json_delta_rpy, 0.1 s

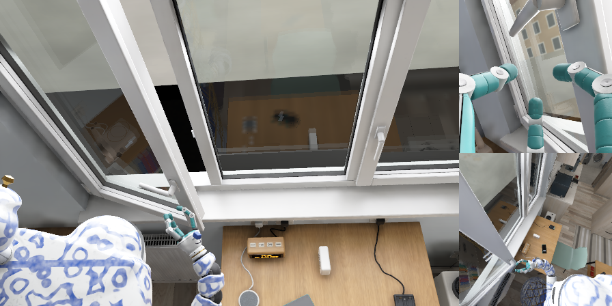R 406 -222 1298, 74 55 38, 63 -38 -68, 44, tips 0 -31 146, 26 15 146, -26 15 146. Camera -214 -609 2613, 55 12 -83, 3 -99 -12

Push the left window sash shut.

{"arm": {"position": {"x": 0.8, "y": 1.3, "z": -0.4}, "grip": 0.32}}
